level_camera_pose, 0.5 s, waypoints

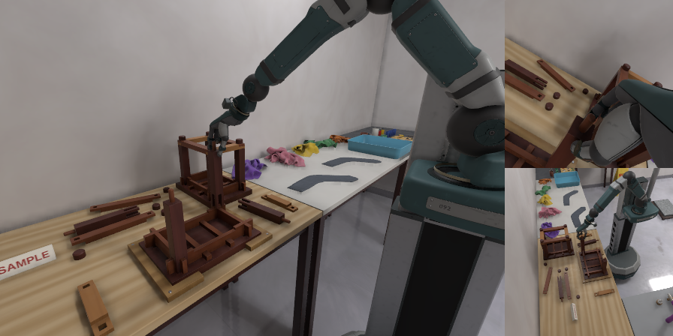R -119 208 761, -20 96 -17, -67 -1 74, 16, tips 14 25 124, 16 67 125, 6 45 62. Base. Camera 1267, 0 33 94, 100 0 0
R470552440480596483433499574016t500500500i500500500m500500500 B500500500

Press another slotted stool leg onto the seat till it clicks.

R470553440480596483433499574001t501512497i501489497
